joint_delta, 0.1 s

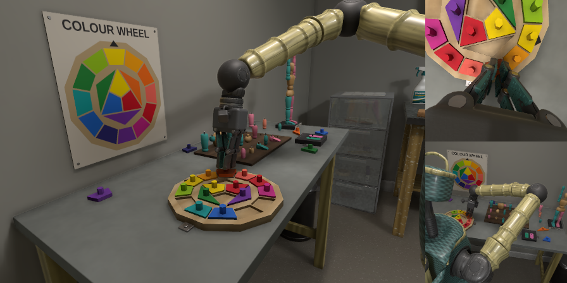R joints 113 13 68 109 -68 -58 -24, 579 185 55, -7 19 -98, 94 35 0, 8. Torso joints 511. Base. Camera 62 570 297, 80 -53 -27, -56 -83 -4

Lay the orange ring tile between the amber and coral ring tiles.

R493500500501490502505492 B500500500
